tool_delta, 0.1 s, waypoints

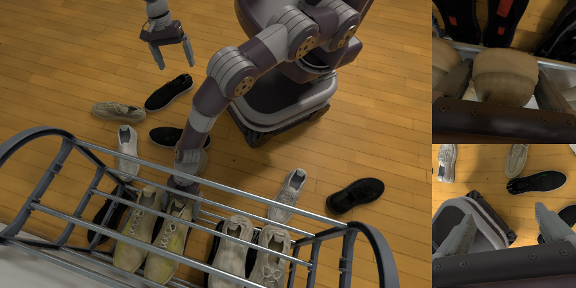R -129 608 593, 21 93 -29, -96 25 11, 94. L -118 831 172, -16 80 -58, 96 -1 -28, 94. Camera 1063, 0 90 44, 100 0 0

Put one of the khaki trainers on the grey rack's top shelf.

R500500500 L500500501501500501500
